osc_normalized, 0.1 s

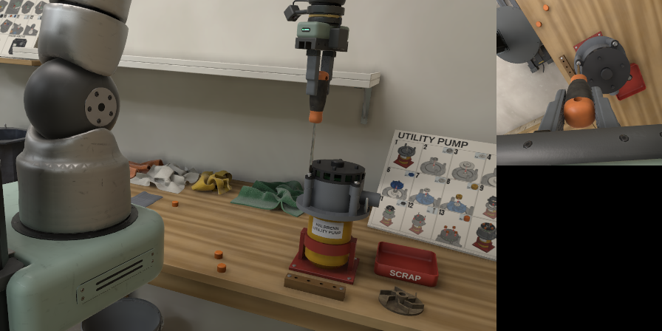R 469 -172 395, 1 -1 -100, 97 -23 1, 31. Base. Camera -325 -480 448, 84 48 -25, 51 -86 7

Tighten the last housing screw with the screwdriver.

[0.000, -0.003, -0.026, 0.000, 0.000, -0.013, 0.61, 0.000, 0.000, 0.000]
